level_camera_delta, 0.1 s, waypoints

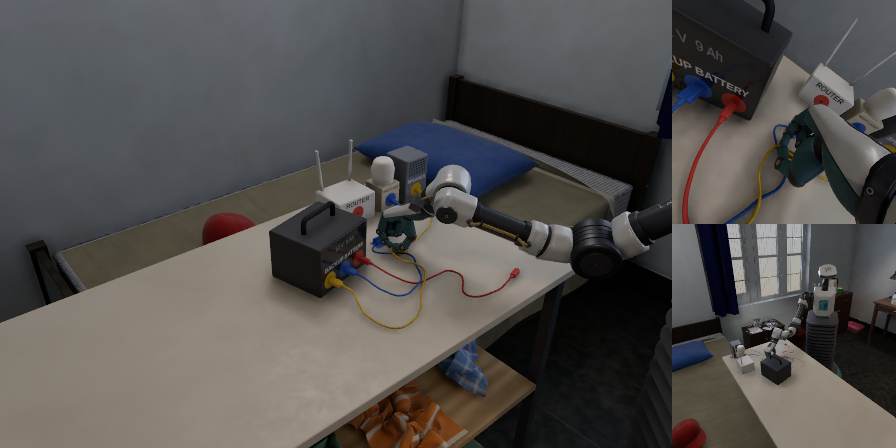R 124 752 1161, -16 98 -10, -75 -6 66, 0, tips 18 37 107, 20 50 108, 6 45 63, -10 43 56, -22 42 51. Base. Camera 767, 0 51 86, 100 1 0

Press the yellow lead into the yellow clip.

R500506500500502500500t501511494i502490493m500499501r500500500l501499501 B500500500
